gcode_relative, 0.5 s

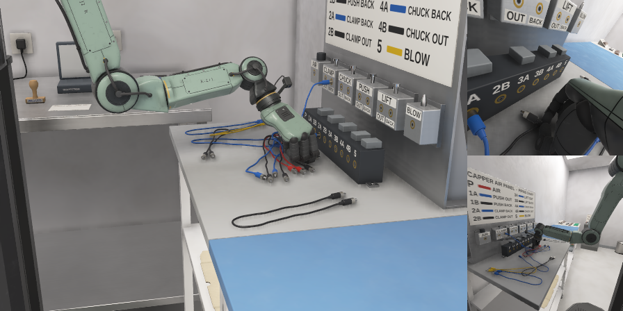R 634 -14 -1, 22 9 -97, 39 -92 0, 0, tips 23 46 128, 25 63 131, 8 53 79, -14 50 69. Base. Camera 219 -1326 477, 17 93 -32, 98 -18 -1

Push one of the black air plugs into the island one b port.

G91 G1 X0.0 Y0.0 Z0.0 A0.0 B0.0 C0.0 S0.5
M100 (index) -0.9 1.6 0.6
M100 (middle) 0.0 -0.3 1.4
M100 (ring) 0.0 0.1 2.0
